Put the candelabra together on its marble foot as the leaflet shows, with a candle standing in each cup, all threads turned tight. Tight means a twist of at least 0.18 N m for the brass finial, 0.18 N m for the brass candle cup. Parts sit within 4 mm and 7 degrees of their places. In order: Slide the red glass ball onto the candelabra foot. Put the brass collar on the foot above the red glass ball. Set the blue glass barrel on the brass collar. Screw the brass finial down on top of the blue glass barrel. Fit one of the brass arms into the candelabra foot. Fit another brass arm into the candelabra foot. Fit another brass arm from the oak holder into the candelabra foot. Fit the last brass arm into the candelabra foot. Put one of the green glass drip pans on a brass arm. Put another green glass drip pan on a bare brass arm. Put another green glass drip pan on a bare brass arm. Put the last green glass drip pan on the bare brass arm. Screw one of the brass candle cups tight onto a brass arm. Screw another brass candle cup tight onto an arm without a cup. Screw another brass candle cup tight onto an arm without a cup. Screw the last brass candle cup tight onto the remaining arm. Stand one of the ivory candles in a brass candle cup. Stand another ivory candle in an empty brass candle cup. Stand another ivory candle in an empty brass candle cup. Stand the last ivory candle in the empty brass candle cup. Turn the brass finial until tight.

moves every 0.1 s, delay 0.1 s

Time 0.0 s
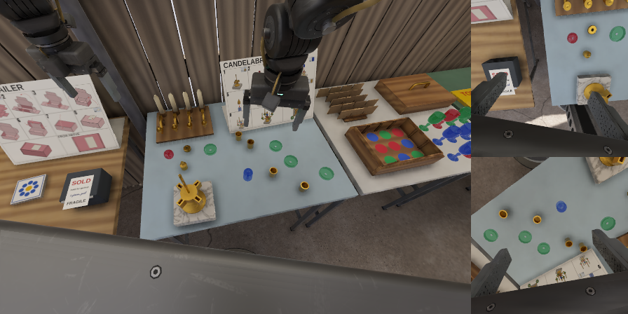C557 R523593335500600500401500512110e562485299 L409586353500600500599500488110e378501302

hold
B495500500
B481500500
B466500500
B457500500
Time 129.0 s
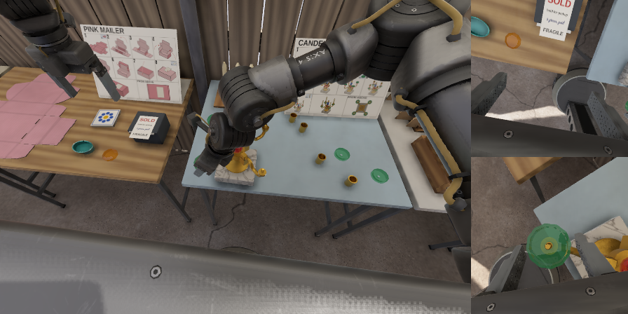C557 R477624325461590519542500591067e558534325 L409586353500600500599500488110e378501301

R510481495499500499500e507479496
R527478486498500497500
R547478480498500496504
R562479480498500495500
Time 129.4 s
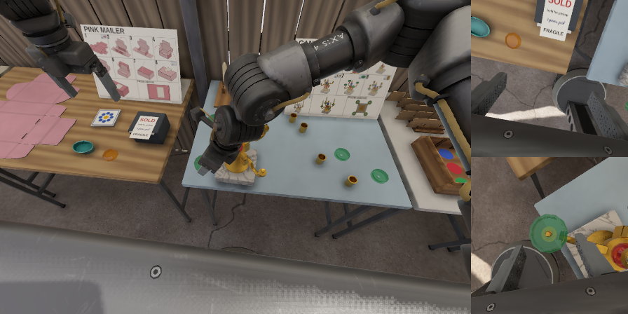C557 R486616321463591517542500591067e565526323 L409587353500600500599500488110e378501302

R571485485497500494500
R574492493496500493500e560483486
R574501503496500493500e564494485
R573509512497500494500e564503483
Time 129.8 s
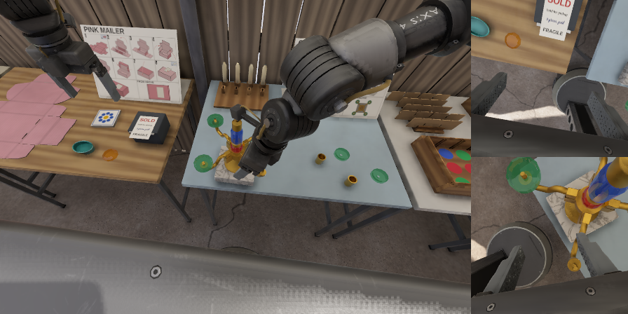C557 R512612318470594514542500591071e587519319 L409586353500600500599500488110e377501302

R572517519497500494500
R570523524497500493500
R567525528497500493500
R565526530497500493500
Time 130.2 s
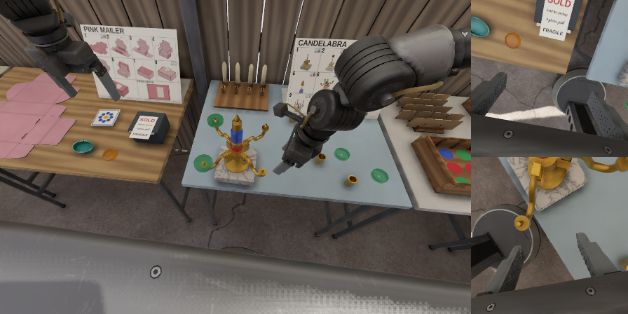C557 R539620327478597511542500591071e609526313 L409586353500600500599500488110e377501301

R564527529497500494500e533517485
R565527530497500494500
R565527530497500494500
R564526529497500493500
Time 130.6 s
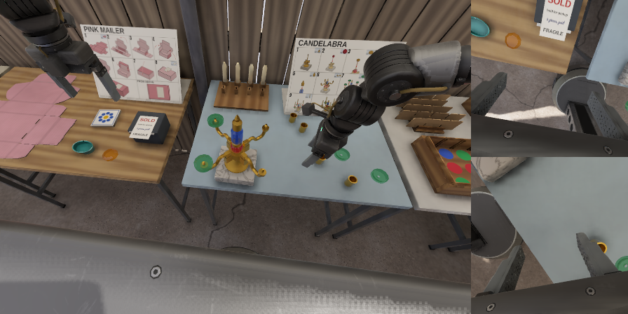C557 R564630338485599506542501591071e621532307 L409586353500600500599500488110e377501302

R563525529498500493500
R564525530498500493500
R564525530498500494500e505521500
R562525528498500494500e501522503
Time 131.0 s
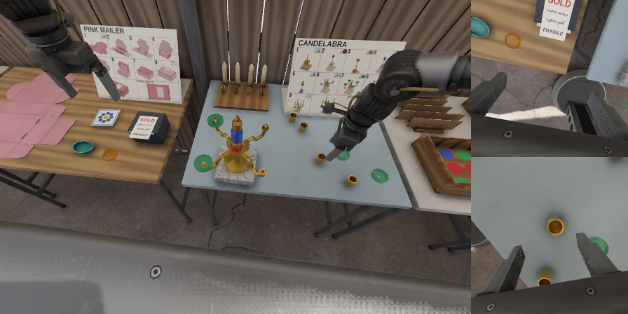C557 R588640349494600502542501591071e624539306 L409586353500600500599500488110e378501302

R555522525498500494500e499521504
R543517520499500495500e498520504
R527511513
hold
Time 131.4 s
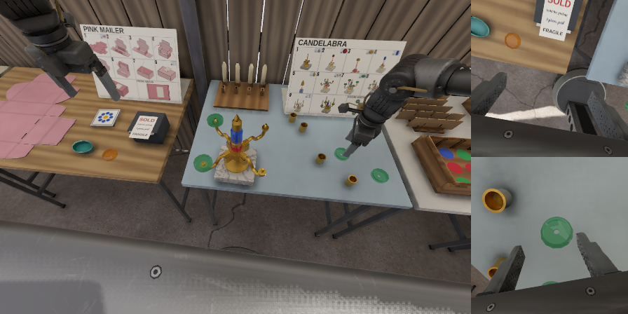C557 R606647357499600500542501591071e624546307 L409586353500600500599500488110e377501301

R502500502500500499500
hold
hold
hold
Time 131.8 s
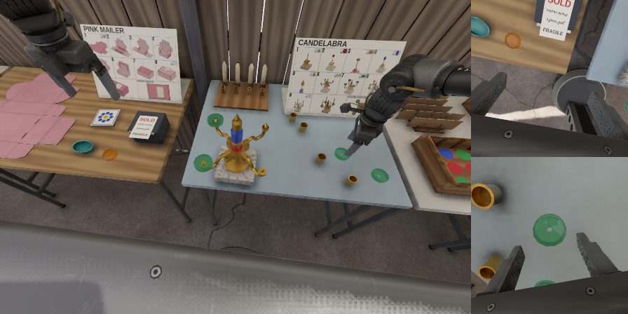C557 R606647358500600500542500591071e624546307 L409586353500600500599500488110e378501301

hold
R500512500
R500523500
R500531499
R500529501
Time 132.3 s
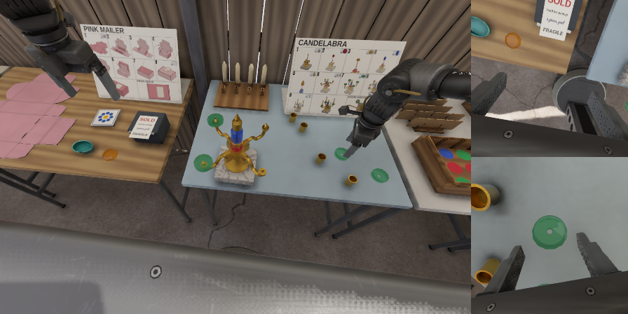C557 R606652358500600500542500591071e622551309 L409586353500600500599500488110e378501302

R500523500
R500516500501500500460
R500508499501500500460
R500503500500500500460
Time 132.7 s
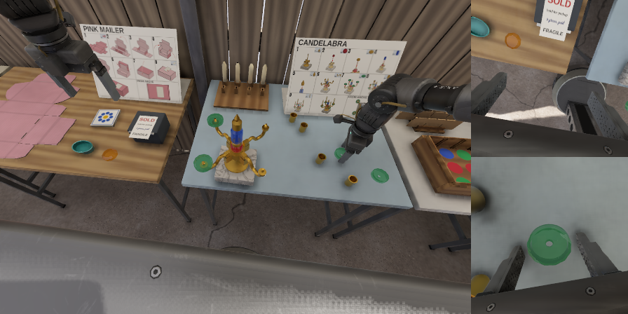C557 R606661358500600500542500591060e621556309 L409586353500600500599500488110e378501301

R500500500500500500460
R500500500500500500490
R500500500500500500490
R500500500500500500490
